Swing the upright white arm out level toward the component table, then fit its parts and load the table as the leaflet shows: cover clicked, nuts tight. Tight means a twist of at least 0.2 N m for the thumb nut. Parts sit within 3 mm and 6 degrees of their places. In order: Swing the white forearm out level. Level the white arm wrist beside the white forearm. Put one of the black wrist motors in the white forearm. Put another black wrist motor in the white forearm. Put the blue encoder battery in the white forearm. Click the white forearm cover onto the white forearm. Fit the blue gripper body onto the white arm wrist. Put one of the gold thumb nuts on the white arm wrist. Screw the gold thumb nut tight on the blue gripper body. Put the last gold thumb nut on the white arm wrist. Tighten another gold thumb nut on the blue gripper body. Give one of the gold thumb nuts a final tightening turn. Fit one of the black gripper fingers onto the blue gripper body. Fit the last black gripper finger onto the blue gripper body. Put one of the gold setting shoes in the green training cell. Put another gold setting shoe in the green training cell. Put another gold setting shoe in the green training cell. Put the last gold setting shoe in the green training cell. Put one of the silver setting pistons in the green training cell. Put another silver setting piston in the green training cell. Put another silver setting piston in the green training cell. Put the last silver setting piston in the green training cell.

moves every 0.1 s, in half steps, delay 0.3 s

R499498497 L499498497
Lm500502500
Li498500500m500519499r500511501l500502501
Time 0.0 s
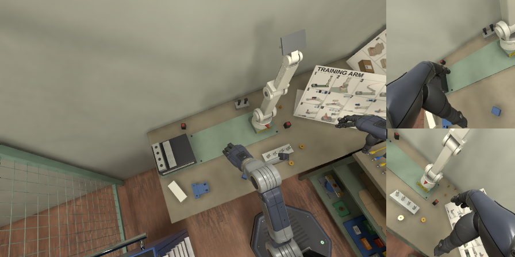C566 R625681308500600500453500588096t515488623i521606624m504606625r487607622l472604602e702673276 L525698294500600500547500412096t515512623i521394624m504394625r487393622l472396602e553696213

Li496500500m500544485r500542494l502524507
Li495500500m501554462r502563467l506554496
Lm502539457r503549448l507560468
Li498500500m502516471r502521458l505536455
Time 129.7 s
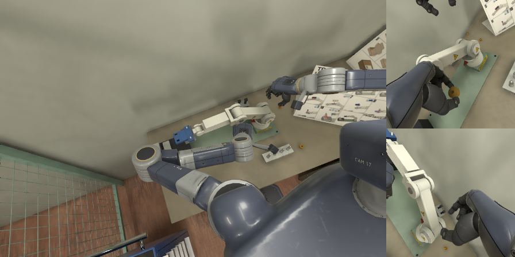C566 R563678350500600500429500571021t515522624i515572626m507543574r490540566l478539560e661632336 L531702318504600499480500402011t515472624i515437625m506455563r489458556l478458551e448646280

L404466505501500503500
L401474506501498503500
L399484506e510424419
L397492505501498503500e515436432
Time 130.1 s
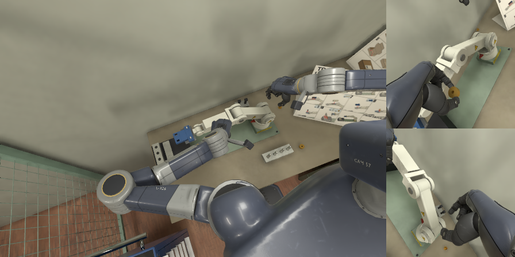C566 R563678350500600500429500571021t515522624i515572626m507543574r490540566l478539560e661632336 L507692320503600500480500402011t515472624i515437625m506455563r489458556l478458551e436623251

L397496505500498504500e510474437
L407502503501498503500e508500451
L428512501501498503500
L452518500
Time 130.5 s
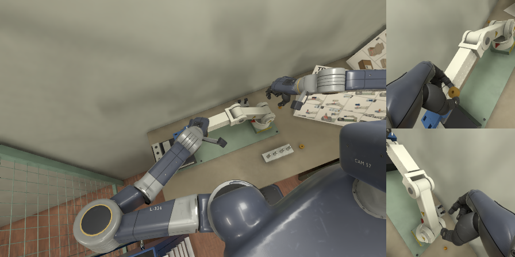C566 R563678350500600500429500571021t515522624i515572626m507543574r490540566l478539560e661632336 L484690321501600500482500402011t515472624i515437625m506455563r489458556l478458551e439611234

L477520498
L494514499
hold
hold
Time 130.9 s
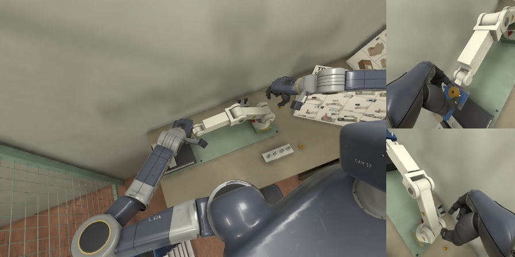C566 R563678350500600500429500571021t515522624i515572626m507543574r490540566l478539560e661632336 L473693322500600500483500402011t515472624i515437625m506455563r489458556l478458551e439612230

L502498496
hold
L501500498
L503502499501500498500
L503504499
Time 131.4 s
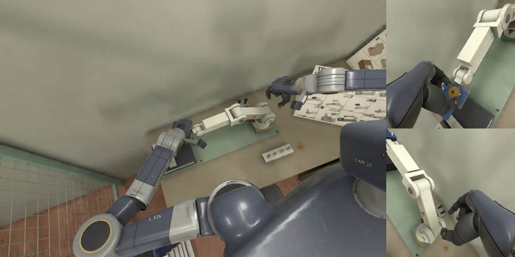C566 R563678350500600500429500571021t515522624i515572626m507543574r490540566l478539560e661632336 L472694322500600500483500402011t515472624i515437625m506455563r489458556l478458551e439613230

L501506498
L501508498
L501508498
L501508498
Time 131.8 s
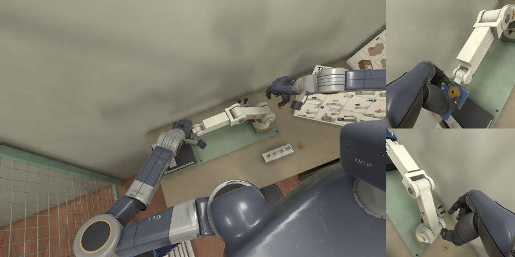C566 R563678350500600500429500571021t515522624i515572626m507543574r490540566l478539560e661632336 L473695322501600501483501402011t515472624i515437625m506455563r489458556l478458551e439614229

L501506498
Lt500486496
L502500496
hold
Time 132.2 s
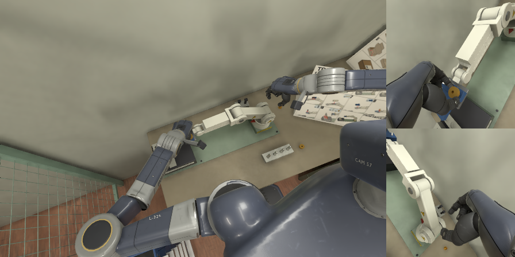C566 R563678350500600500429500571021t515522624i515572626m507543574r490540566l478539560e661632336 L472697322501600501483501402011t515472624i515437625m506455563r489458556l478458551e438616230

hold
L501498498
Lt500493498i502508498
Lt500499500i500501500
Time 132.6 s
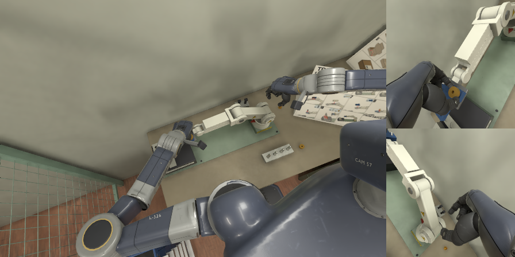C566 R563678350500600500429500571021t515522624i515572626m507543574r490540566l478539560e661632336 L473698322501600501483501402011t515472624i515437626m506455563r489458556l478458551e438616230

Lt500501500i500499500
Lt500503500i500497500
Lt500504500i500497500
Lt500506500i500493500m500500502r500501502l500501501
Lt500503500m500501506r501503503l500500503
Lr500501506l500501504
Li500499499m500500506r500501504
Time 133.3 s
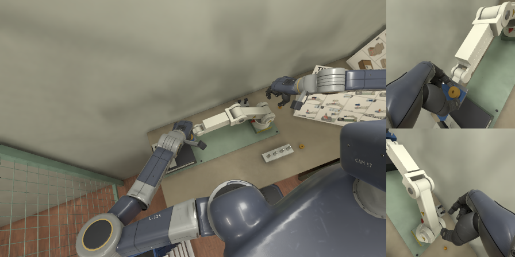C566 R563678350500600500429500571021t515522624i515572626m507543574r490540566l478539560e661632336 L473697322501600501483501402019t515477624i515431626m506455563r490458557l478458551e438616230

Lm500500505r500500503l501502504
R493500495i500499500 L501494498m500501505r500500502
R482502492 L501484498r500500502l501501503
R458504486500498500500 L490474498r500500502
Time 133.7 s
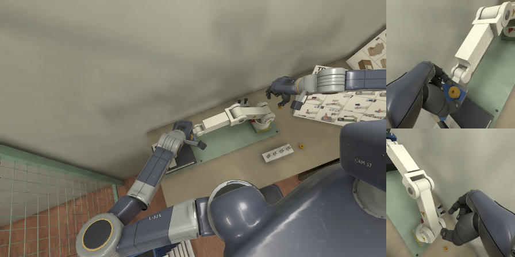C566 R563678350500600500429500571021t515522624i515572626m507543574r490540566l478539560e661632336 L473697322501600501483501402022t515478624i515428625m506456570r490460562l478459555e438616230

R434508477 L470466500r500500502
R414512471500498500500e399500565 L443468501r500500502l500500501
R404514469500498500500 L418474503
R401514467 L399480495e505532469
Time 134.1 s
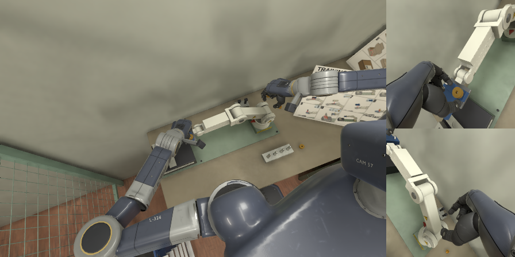C566 R557679348500600500429500570021t515522624i515572626m507543574r490540566l478539560e656633340 L471693322501600501483501402021t515478624i515428625m506457574r490460565l479461559e439614229

R401514467502496501500 L395484486e505536469
R403514466 L397486476e506534472
R405514467500498500500 L398486468e506530476
R405514467500498500500 L399484466499500502500
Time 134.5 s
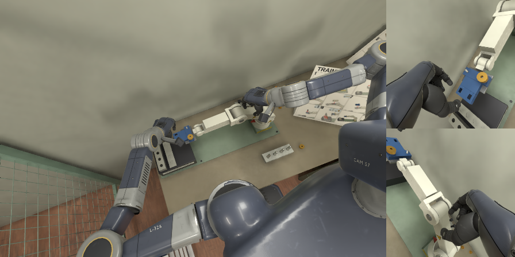C566 R533682341500600500427500569021t515522624i515572626m507543574r490540566l478539560e625634354 L449688321501600500483501401021t515478624i515428625m506457574r490460566l478461560e441618220

R404512469501496503500e396504493 L398480468
R404512469501496503500 L398476473
R406514470 L398474474499500502500e491508520
R404514469499498502500 L399474475e489500530
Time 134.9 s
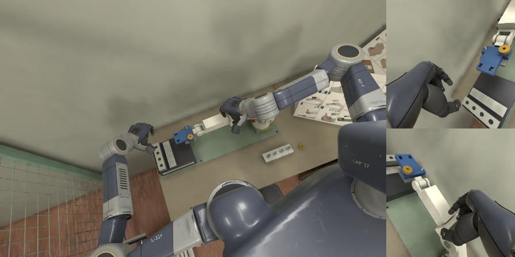C566 R514685334501600500426500567021t515522624i515572626m507543574r490540566l478539560e605635356 L429685315501600500483501402021t515478624i515428625m506457574r490460566l478461560e442623216

R404514469499496502500 L406476476e486502536
R409516468 L423480481e488506536
R414516471501498503500 L446486485e491496531
R432522476501498503500 L471490492e496498518
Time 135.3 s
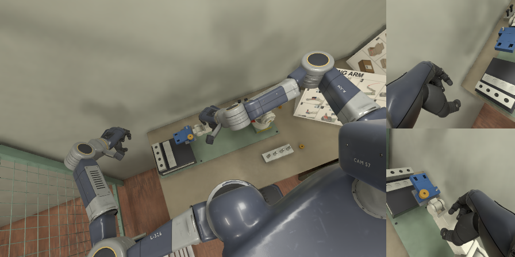C566 R492689328501600500425500566021t515522624i515572626m507543574r490540566l478539560e583636351 L406680310501600500483500402021t515478624i515428625m506457574r490460566l478461560e441625219

R456526485 L491494496
R481528494
R496522498
R503514499
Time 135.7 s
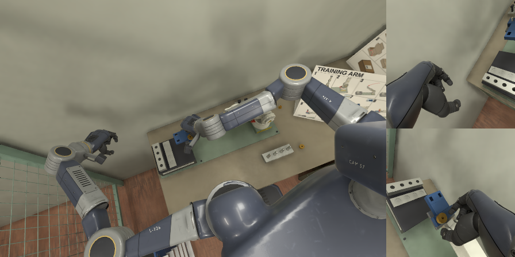C566 R474694322501600500424500564021t515522624i515572626m507543574r490540566l478539560e565639340 L395678307501600500483500401021t515478624i515428625m506457574r490460566l478461560e439625225

hold
hold
hold
R503498499
